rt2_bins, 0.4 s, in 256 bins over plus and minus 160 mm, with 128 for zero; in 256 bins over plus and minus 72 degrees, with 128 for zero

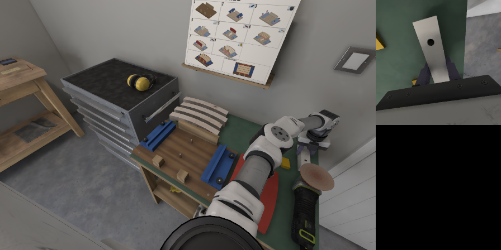R 857 -355 36, -1 -14 -99, -9 -99 14, 36. Base. Head 22 45. Camera 245 31 662, 66 27 -71, 37 -93 0

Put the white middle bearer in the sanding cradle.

0 128 130 182 129 128 128 254 128 128 128 128 128
